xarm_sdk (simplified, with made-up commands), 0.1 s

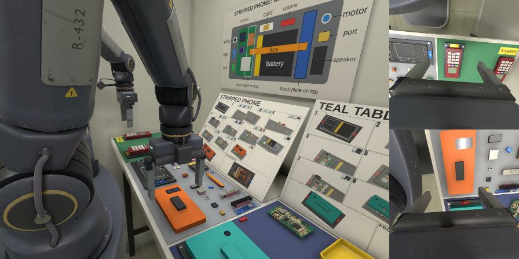R 285 -141 92, 0 0 -100, 100 -1 0, 110. L 267 305 153, 0 0 -100, 0 100 0, 110. Base. Camera 114 -512 348, 48 83 -28, 87 -50 3
right.set_servo_cartesian([285.0, -141.3, 91.5, -180.0, 0.2, 89.5])
right.set_gripper_position(847)
left.set_servo_cartesian([267.0, 305.2, 153.3, 180.0, -0.1, 179.7])
left.set_gripper_position(849)
base.move(0.0, 0.0, 0.0)

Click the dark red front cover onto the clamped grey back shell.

finish()
